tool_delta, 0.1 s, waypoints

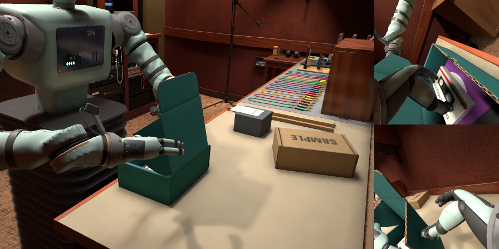R -41 292 614, 35 40 85, 94 -13 -33, 67, tips 10 1 105, 18 80 106, 3 80 105. L -41 399 757, 32 93 -20, 47 3 88, 63, tips 14 -1 104, 18 -76 106, 3 -77 105. Base. Camera 1278, 2 36 93, 100 -4 0

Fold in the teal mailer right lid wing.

R518498511507501499505t503495499i500500500m500500500 L503500506499501501499t503500500i503501500m501501499 B500500500
